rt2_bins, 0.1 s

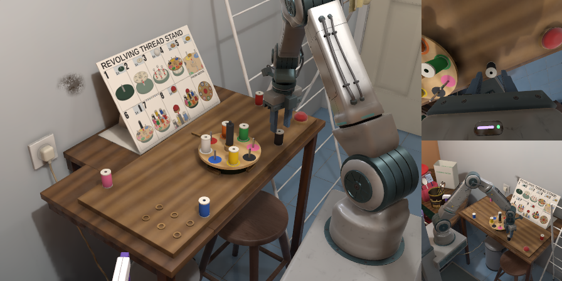R 401 -356 865, -1 0 -100, -43 -90 1, 42. Camera -14 781 1580, 42 -73 -54, -86 -50 0

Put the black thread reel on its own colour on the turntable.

0 128 129 123 128 128 128 157
